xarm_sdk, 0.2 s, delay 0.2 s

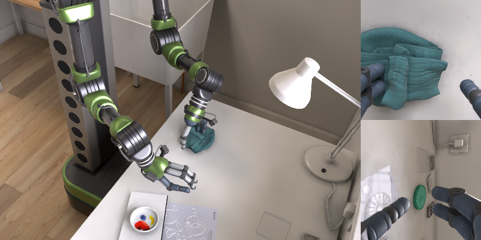R 556 -360 231, 90 19 -40, 39 9 92, 26, tips 0 -22 146, 12 21 146, -12 21 147. L 447 -108 160, 0 0 -100, -15 -99 0, 90, tips 0 56 147, 12 -51 149, -12 -50 149. Base. Camera 820 -1005 1191, -31 64 -70, 88 47 5
right.set_servo_cartesian([555.5, -360.3, 231.2, 113.7, 0.2, 102.1])
right.set_gripper_position(172)
right.move_thumb(0.0, -21.7, 145.5)
right.move_index(11.5, 20.9, 146.2)
right.move_middle(-11.5, 21.0, 146.9)
left.set_servo_cartesian([447.5, -108.3, 160.0, -180.0, -0.3, -8.4])
left.set_gripper_position(607)
left.move_thumb(0.0, 56.3, 146.5)
left.move_index(11.5, -51.3, 148.8)
left.move_middle(-11.5, -50.5, 149.0)
base.move(0.0, 0.0, 0.0)

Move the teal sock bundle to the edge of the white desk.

right.set_gripper_position(176)
right.move_thumb(0.0, -22.0, 145.6)
right.move_index(11.5, 21.2, 146.3)
right.move_middle(-11.5, 21.3, 147.0)
left.set_servo_cartesian([447.1, -115.3, 160.1, -180.0, -0.3, -8.4])
left.set_gripper_position(712)
left.move_thumb(0.0, 61.5, 145.4)
left.move_index(11.5, -60.1, 146.8)
left.move_middle(-11.5, -60.5, 146.8)
